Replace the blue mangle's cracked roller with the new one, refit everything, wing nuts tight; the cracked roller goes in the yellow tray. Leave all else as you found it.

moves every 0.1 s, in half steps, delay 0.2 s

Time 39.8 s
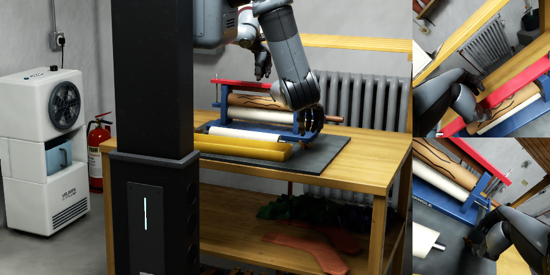C516 R587647764502600504558495582035t517521623i526573625m506573625r485573621e563588653 L553610809499600500457499410044t517484624i526423625m506423625r485423621e452551773

L500500500
hold
hold
L498510499
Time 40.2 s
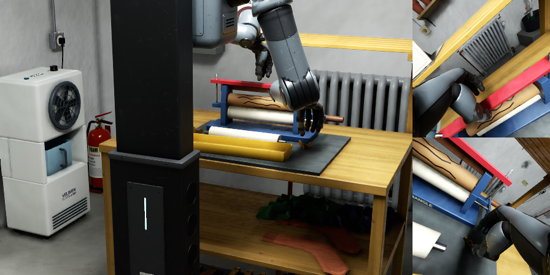C516 R587647764502600504558495582035t517521623i526573625m506573625r485573621e562588653 L553610809500600500457500410044t517484624i526423625m506423625r485423621e453551773

L501520498
L501526498
L500528500t500496500i500503500m500503500r500503500
L500522500t500494500i500505500m500505500r500505500
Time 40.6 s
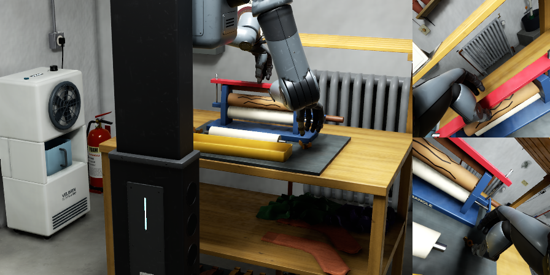C516 R587647764502600504558495582035t517521623i526573625m506573625r485573621e562588653 L553613809500600500457500410044t517484624i526423625m506423625r485423621e453552772

L500514500m500505500r500505500
Lt500495500i500505500m500505500r500505500
Lt500495500i500505500m500505500r500505500
Lt500495500i500505500m500505500r500505500
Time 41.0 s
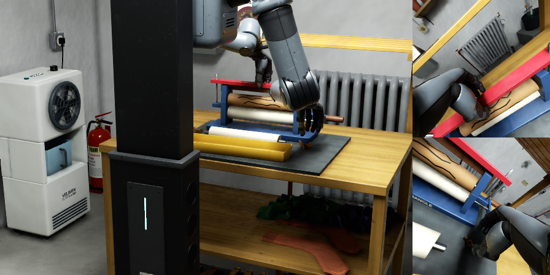C516 R587647764502600504558495582035t517521623i526573625m506573625r485573621e562588653 L553617809500600500457500410034t517478624i526428625m506428625r485428621e454554771

Lt500495500i500505500m500505500r500505500
Lt501495498i500503499m500501499r500501500
Lt502484495i499508498m500504498r500503499
Lt503473491i499513496m500507497r500505498
Lt503472490i499515495m500508497
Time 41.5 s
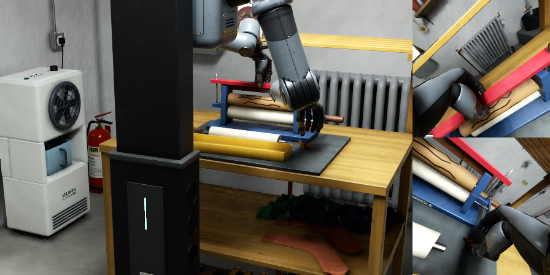C516 R587647764502600504558496582035t517521623i526573625m506573625r485573621e562588653 L554617809500600500457500410027t517475624i525433625m506432625r486432622e454554771

Lm500509497
Li499515495
hold
L500494500
L498486499
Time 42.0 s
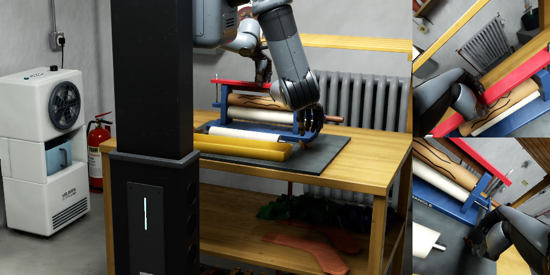C516 R587647764502600504558496582035t517521623i526573625m506573625r485573621e562588653 L554617809500600500457500410024t517473623i525433624m506432624r486432621e454554771

L498476499
L500468500
L500458500
R500496500t500502500i500497500m500497500r500498500 L496454501e493478514
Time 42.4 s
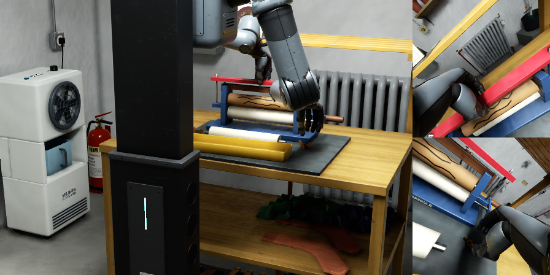C516 R587647764501600504558496582035t517521623i526573625m506573625r485573621e562588653 L553614809500600500457500410024t517473623i525433624m506432624r486432621e453553772

R496484505500498500500t500504500m500498500 L476464502500490500500
R492466510t500501500i500498500m500498500e513496505 L454478505500478500500
R488446517498496499500t500505499i500497499m500498499 L434490507500470500500
R484430522498496499500t499500500i500501500m500499500 L421498508500466500500
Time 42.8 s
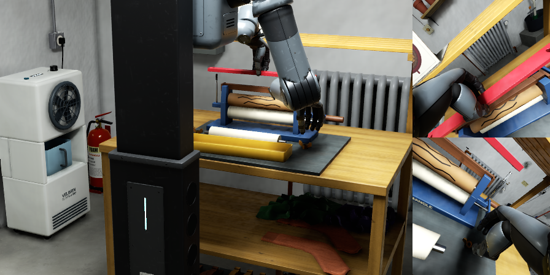C516 R586644765501600505557495582030t517524623i526570625m506571625r485571621e563588653 L550606809500600500462500408024t517473623i525433624m506433624r486433621e450550774

R480420527499494502500i500501500 L418500510500466500500
R479414529497494501500t500498501 L418500510499464502500e451504500
R476422532498494499500m500501500 L420500510499464502500
R472436537498494499500 L418500510499464502500
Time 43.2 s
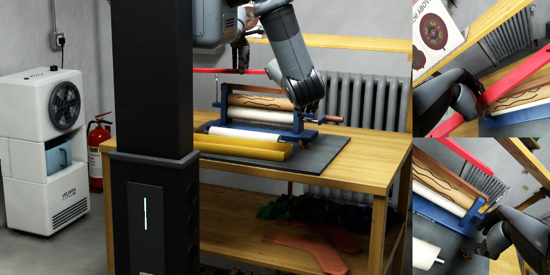C516 R582626771501600503554497584029t516524623i526570624m506570625r485571621e567587658 L531605811500600500490500401024t517473623i525433624m506433624r486433621e437552774

R467454546497494501500 L421500508500464500500
R459464558 L421500508500464500500
R453476566500496500500 L418500510499466502500e458500492
R446484574500492500500 L416500511499464502500e456498491
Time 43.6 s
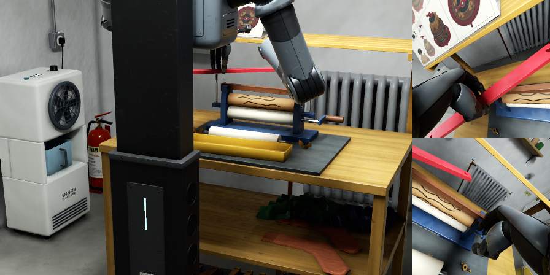C516 R576616779501600502550498586030t517523624i526570624m506570625r485571621e568587666 L516605813501600500513500401024t517473623i525433624m506433624r486433621e430554773

R443490578497492501500 L416500509499464502500e457500489
R441492577497494501500 L421500508500464500500e460502488
R444494576500494500500 L423504509500466500500
R448498569500494500500e483476568 L429512509499468502500
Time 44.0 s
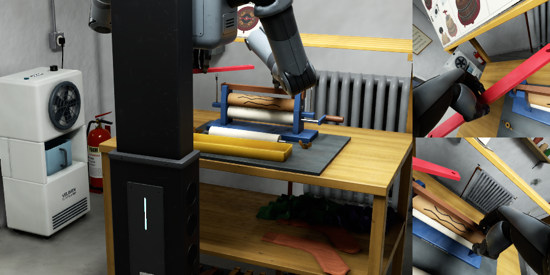C516 R565613795500600501546499589030t517523624i526570624m506570625r485571621e565585683 L498605815500600500539500408024t517473623i525433624m506433624r486433621e420554770

R460498554500496500500e499474552 L445528506499476502500
R474498538500496500500e510476537 L461548503500482500500
R487500519e508486520 L467570503500484500500
R495500509e502494507 L469588504501486503500
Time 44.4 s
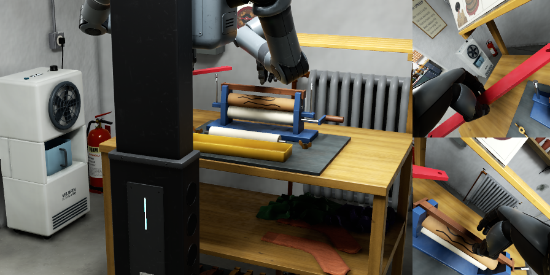C516 R554612809501600500543500590030t517523624i526570624m506570625r485571621e561580698 L484610817500600499558499418024t517473623i525433624m506433624r486433621e413555767

L470596502502486501500
L468596501500486500500
L467598503500486500500
R498500499 L466596505502486501500e512524485
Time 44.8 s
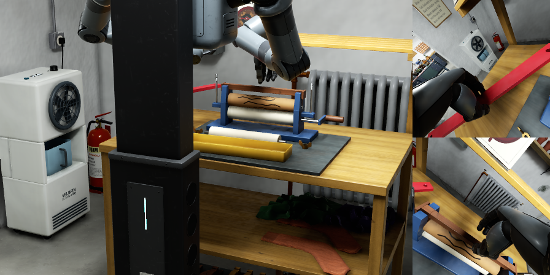C516 R553612811500600500543500591030t517523624i526570624m506570625r485571621e562578701 L476632818500600499568500426024t517473623i525433624m506433624r486433621e413563762

L467592503500488500500e515522486
L471584503501488498500e518524485
L478566501501490498500e517520487
L485544501502494501500e515514493
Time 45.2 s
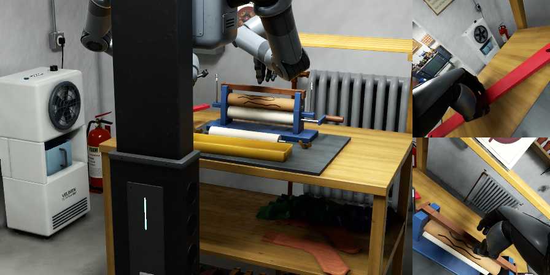C516 R553612811500600500543500590030t517523624i526570624m506570625r485571621e562578701 L470650819500600499574500433024t517473623i525433624m506433624r486433621e416567760

L492524499502496501500
L496510499
hold
hold
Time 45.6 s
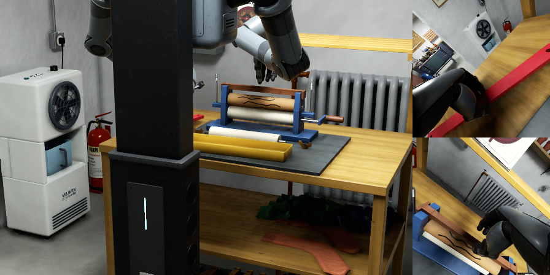C516 R553612811500600500543500591030t517523624i526570624m506570625r485571621e562578701 L467659819500600500577500436024t517473623i525433624m506433624r486433621e419570758

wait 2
R503506497 L500506500
R504516495 L500514500
R504524495 L500516500
R501528498 L500514500t501480494i499512497m500506498r500503499
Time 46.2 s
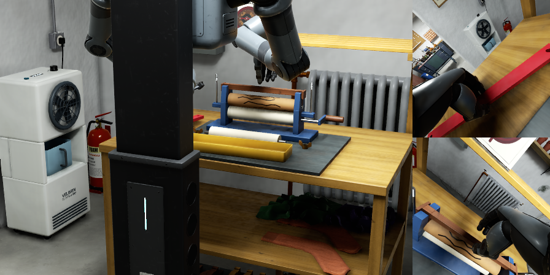C516 R553613811500600500542500591030t517523624i526570624m506570625r485571621e562579700 L467660819500600500577500436024t517473623i525433624m506433624r486433621e420571757

R498526499 L500510500t500493498i500504499m500502499r500501500
R498522499t500503500i500498500m500497500r500497500 L500506500t500501500i500499500m500499500r500499500
R500514500502500501500t500506500i500496500m500495500r500494500 Lt500501500i500499500m500499500r500499500
R501508498i500496500m500495500 Lt500501500i500498500m500498500r500498500
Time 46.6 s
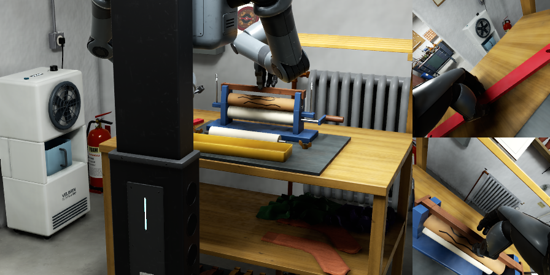C516 R554619810500600500543500591030t517524624i526570624m506570625r485571621e562579700 L467663819500600500577500436026t517474623i525432624m506432624r486432621e421572757

Rt500505500i500496500m500495500r501494500 Lt500501500i500498500m500498500r500497500
Rt500505500i500496500m500495500r501494500 Lt500506500i501494500m500495500r499494500
Rt500505500i500496500m500495500r501494500 Lt500507500i501494500m500494500r499494500
Rt500505500i500496500m500495500r501494500 Lt500505500
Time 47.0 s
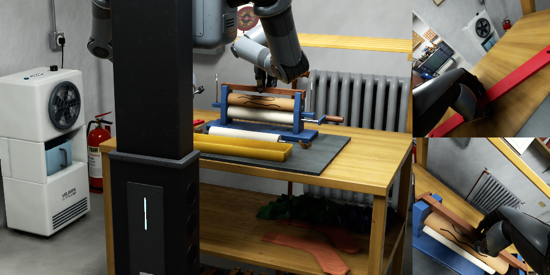C516 R554621810500600500543500591020t517529624i525566624m506565625r486564621e561580699 L467663819500600500577500436030t517476623i526430625m506430624r485430621e421572757

Rt500500499i500496500m500497500r500499499
R500500500t500500499i500496500m500500499
Ri500495500
Rt501507498i500498499m500497499r500499500
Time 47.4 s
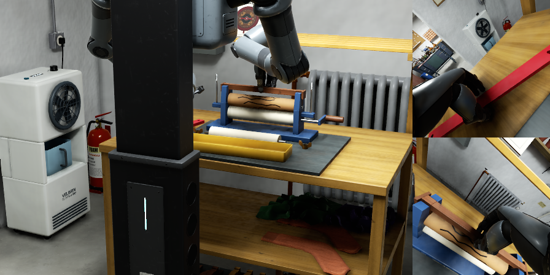C516 R554620810500600501542499591013t517532624i525561625m506561625r486560622e561580699 L467663819500600500577500436041t516482623i526424625m506424624r485424621e421572757

Rt502518495i499493497m500493498r500498499
Rt503528490i499487495m500491497r500497499
R500498500t503529488i499486494m500491496r500496499 L500498500t500503500i500497500m500497500r500497500
R500490500t503527489 L501484498500502500500t500508500i501492500m500492500r499492500
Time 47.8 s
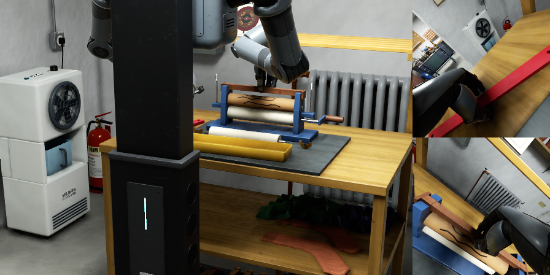C516 R554621810500600500543500591010t517533623i525560624m506560625r486560621e561580699 L467663819500600500577500436042t516482623i526424625m506424624r485424621e421572757

R500482500i499485494m500490496 L503468499500506500500t500509500i501492500m500492500r499491500
R500470500r500495498 L511454498500512500500m500494500
R500458500 L520444497500518500500
R501446498 L537434496498524499500i500499500e477472517
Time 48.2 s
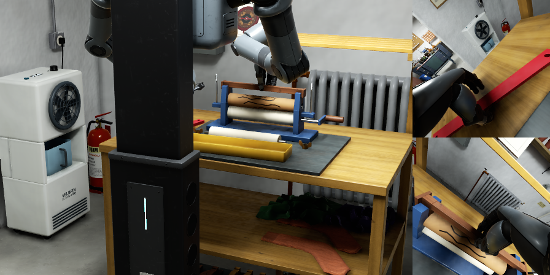C516 R554617810500600501543499591009t516534623i525559624m506560625r486560621e562579699 L468657819500600500574500433058t516491623i527416625m506416624r484415621e418570758

R501440498 L551424494498530499500e484468522
R510438495 L560418493500532500500e490470522
R519438488 L561416494500532500500e495472521
R531448479 L564414493500534500500e500472523
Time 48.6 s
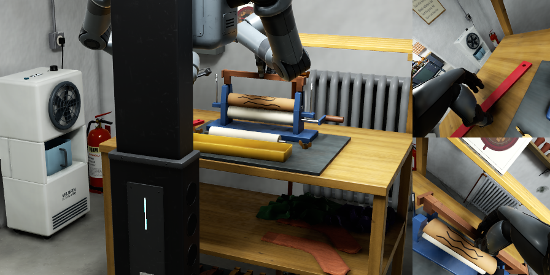C516 R554607810500600501542499591009t517534623i525559624m506559625r486559621e563578701 L476643818500600500561500420060t516492623i527416625m506415624r484415621e414565760

R542460472 L564414493500534500500e503470522
R555476464 L562416492500532500500e507470522
R566492455 L562418492498532499500e511472523
R577502449r500497499 L560426493498532499500e515474522
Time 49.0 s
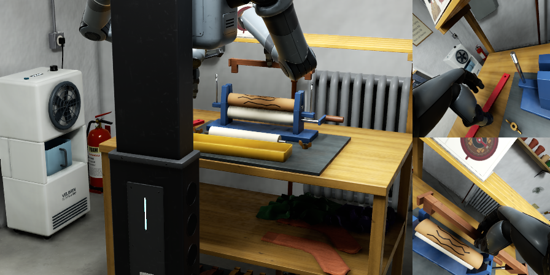C516 R561596805500600501542499591009t517534623i525559624m506559625r486559621e567577699 L490625817500600500539500408060t516492623i527415625m506415624r484415621e414559765

R582504446 L560434493500530500500
R582504446 L564450493500526500500
R582504446 L571468491500526500500
R585504445e535494442 L577486491500526500500
